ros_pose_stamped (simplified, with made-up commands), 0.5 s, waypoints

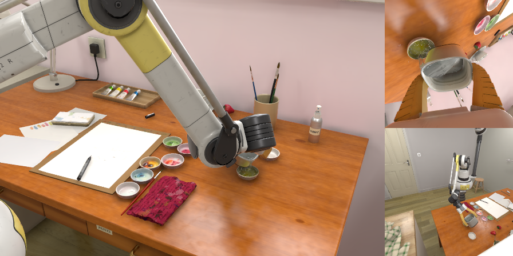R 763 -104 80, 61 57 -56, -37 82 43, 93. Camera -2 -687 635, 61 63 -47, 72 -69 0
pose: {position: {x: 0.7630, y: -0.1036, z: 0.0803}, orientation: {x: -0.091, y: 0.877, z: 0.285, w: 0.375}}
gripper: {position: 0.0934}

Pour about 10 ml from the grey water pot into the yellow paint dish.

pose: {position: {x: 0.7600, y: -0.1085, z: 0.0811}, orientation: {x: -0.090, y: 0.876, z: 0.289, w: 0.376}}
gripper: {position: 0.0845}
